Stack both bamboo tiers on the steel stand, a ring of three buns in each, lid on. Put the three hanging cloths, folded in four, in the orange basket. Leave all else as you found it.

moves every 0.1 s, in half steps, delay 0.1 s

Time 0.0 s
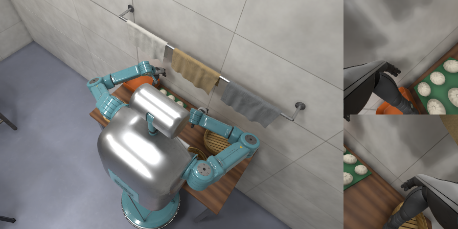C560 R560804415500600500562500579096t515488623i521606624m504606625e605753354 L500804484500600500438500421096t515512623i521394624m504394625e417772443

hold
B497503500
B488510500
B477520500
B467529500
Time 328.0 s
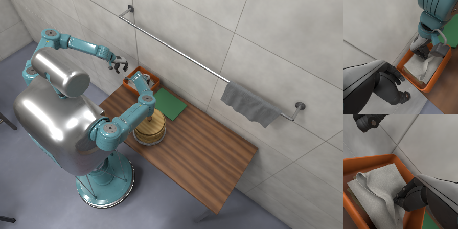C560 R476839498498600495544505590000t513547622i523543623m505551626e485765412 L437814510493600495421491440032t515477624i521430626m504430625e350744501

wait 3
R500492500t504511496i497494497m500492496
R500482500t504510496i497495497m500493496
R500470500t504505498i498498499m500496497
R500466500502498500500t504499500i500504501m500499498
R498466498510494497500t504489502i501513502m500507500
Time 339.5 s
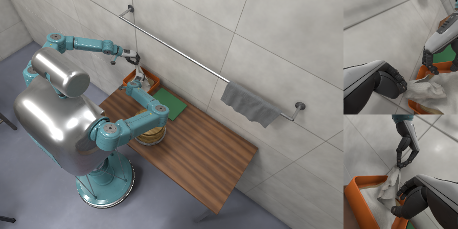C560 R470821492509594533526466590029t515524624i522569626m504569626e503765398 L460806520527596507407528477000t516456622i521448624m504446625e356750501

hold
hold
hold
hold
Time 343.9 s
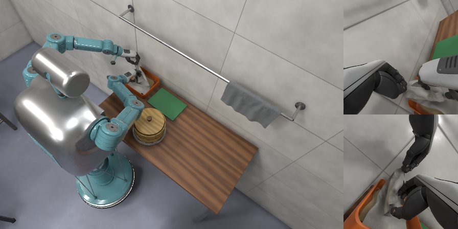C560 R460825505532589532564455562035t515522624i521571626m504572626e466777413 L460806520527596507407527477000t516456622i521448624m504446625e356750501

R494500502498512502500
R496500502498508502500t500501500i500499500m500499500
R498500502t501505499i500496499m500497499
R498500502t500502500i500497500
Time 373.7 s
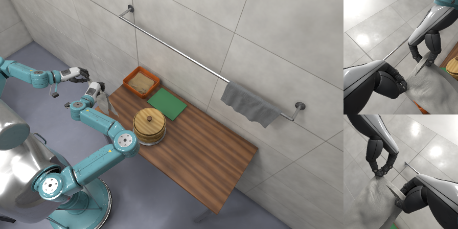C560 R426758428517585550527447580000t516544622i521556625m505553623e471727342 L405756444544585529429553453000t516456622i521448624m504446625e300743447

hold
R491504487496500502500 L493500486498500504500
R482508473490500503500 L486500469494502508500
R474514462484502505500 L481500455491502513500
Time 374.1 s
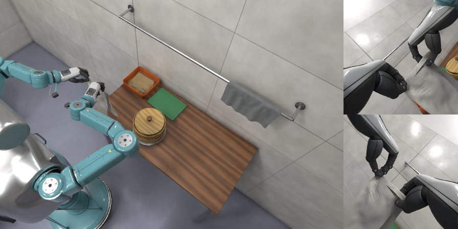C560 R424759425516586548528450582000t516544622i521556625m505553623e471727342 L404756441542586528428550453000t516456622i521448624m504446625e301743447

R469522456480502505500 L477502451489502517500
R471530460480502505500 L477508457489502519500
R478534469480504507500e491500513 L480512465489502519500
R483542477478504507500e489504515 L484526473487502519500
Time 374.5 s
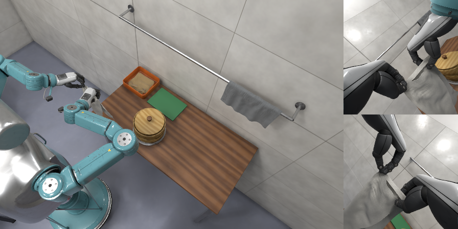C560 R418765417512593535531463587000t516544622i521556625m505553623e470727344 L399757431531593520421537450000t516456622i521448624m504447625e304740448

R485548483478504507500e491514515 L487540479487504519500
R487552487480504507500e493520512 L489552485489504519500
R491550491482502507500e494520508 L491556489491504517500
R496544496486502505500 L496548492493502512500
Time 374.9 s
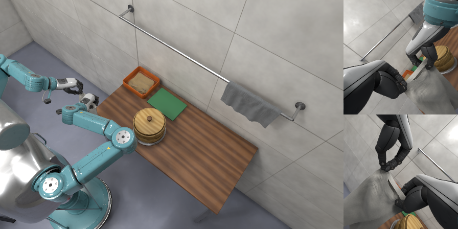C560 R415775413509597522535476591000t516544622i521556625m505553623e468731347 L396766428520597513417524450000t516456622i521448624m504447625e305742448

R498532500490502505500 L498538496494502508500
R500518500 L500520500496500504500
R500506500498500500500 L500506500498500502500
hold
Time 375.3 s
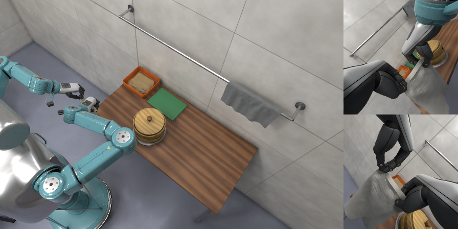C560 R415781413506598516536482591000t516544622i521556625m505553623e468733347 L395773427515598509415517450000t516456622i521448624m504447625e305744448

L500500500
hold
hold
hold
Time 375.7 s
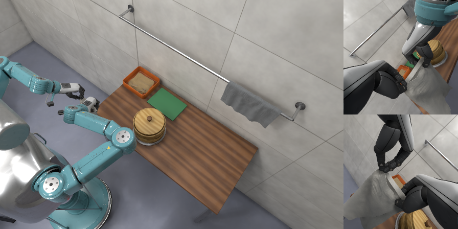C560 R415781413507598516536483592000t516544622i521556625m505553623e468733347 L395773427515599509415517450000t516456622i521448624m504447625e305744448

hold
R500502500 L500502500
R500512500e502552500 L500512500e506530500
R500530500e502608502 L502528500e512568499
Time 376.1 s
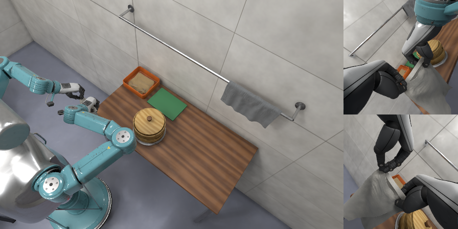C560 R415781413507598516536482592000t516544622i521556625m505553623e468737347 L395773427515598509415517450000t516456622i521448624m504447625e306746448

R502546502498500502500e498636502 L502546502e516592499
R502554502e492636502 L502554502e514596497
R500552500e486624503 L500552500e514588497
R500544500e484608505 L500542500e514578499
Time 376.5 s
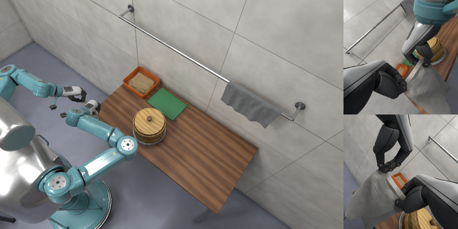C560 R415791413506599515536484592000t516544622i521556625m505553623e466765348 L396783427515599508415517450000t516456622i521448624m504447625e308765447

R500538500e480604507 L498538500e518574499
R500530500e477600511 L500530500e524570501
R498514498502500498500e473580510 L500514498e522552499
Re480542503 Le514526497
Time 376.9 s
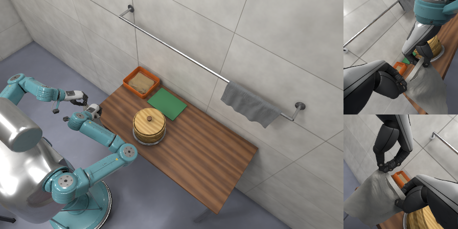C560 R415798413506599516536483592000t516544622i521556625m505553623e462785350 L396791427515599508415517450000t516456622i521448624m504447625e313780447

hold
hold
L500502502
hold
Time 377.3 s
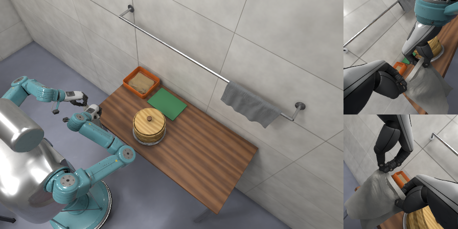C560 R415798413507598516536482592000t516544622i521556625m505553623e460786349 L396790427515598509415517450000t516456622i521448624m504447625e313780447

R500500500
hold
hold
hold
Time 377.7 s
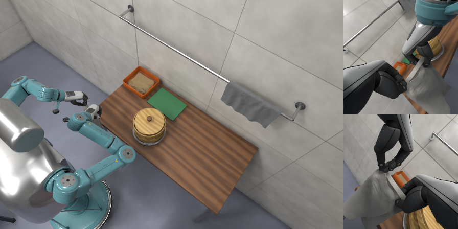C560 R415798413507598516536482592000t516544622i521556625m505553623e460786350 L396790427515598509415517450000t516456622i521448624m504447625e313780447

hold
hold
hold
hold
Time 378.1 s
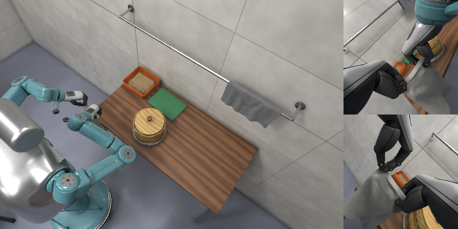C560 R415798413507598516536482592000t516544622i521556625m505553623e461786350 L396790427515598509415517450000t516456622i521448624m504447625e313780447

hold
hold
hold
hold
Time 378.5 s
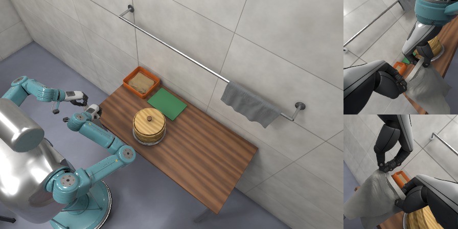C560 R415798413507598516536482592000t516544622i521556625m505553623e461786350 L396790427515598509415517450000t516456622i521448624m504447625e313780447

hold
hold
R509500509500502500500 L509500509500502500500
R517500519500504500500 L519500521
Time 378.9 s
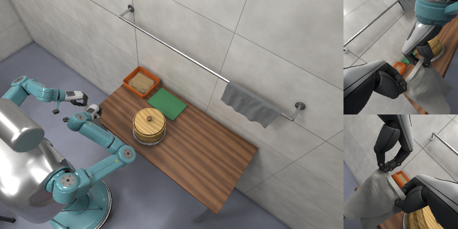C560 R415798413507598516537482591000t516544622i521556625m505553623e461786350 L396790427515598509415517451000t516456622i521448624m504447625e313780447

R526502528500504500500 L528502534500504500500
R530504534500506500500 L534504540500506500500
R532506536500506500500 L537506544500506500500
R532506536500506500500 L537506544500506498500
